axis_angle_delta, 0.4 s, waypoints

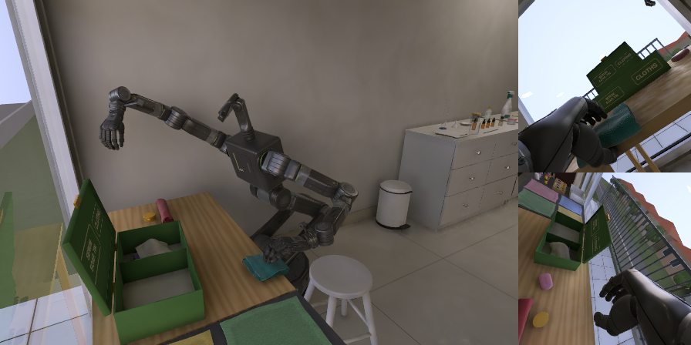R 694 -132 1073, 0 0 -100, 68 74 0, 28, tips 15 26 124, 21 68 126, 4 68 125, -13 69 122, -28 71 109. L 386 527 725, 69 -14 -71, -69 14 -71, 57, tips 16 -13 124, 21 -84 125, 4 -87 125, -13 -85 121, -28 -87 109. Base. Camera 978 1249 1419, -56 -75 -35, -80 60 -1

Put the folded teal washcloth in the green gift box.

right position: 0.0 0.0 0.0; rotation: 0.20 0.97 0.13 0.3; gripper: 2.8; thumb: 0.0 0.0 0.0; index: 0.0 -0.1 0.0; middle: 0.0 0.0 0.0; ring: 0.0 -0.1 0.0; little: 0.0 0.0 0.0
left position: -0.3 0.0 0.7; rotation: -0.97 0.01 -0.23 0.1; gripper: 4.8; thumb: 0.0 -0.3 0.0; index: 0.0 0.7 0.0; middle: 0.0 0.8 0.0; ring: 0.0 0.7 0.0; little: 0.0 0.7 0.0
base: 0.0 0.0 0.0
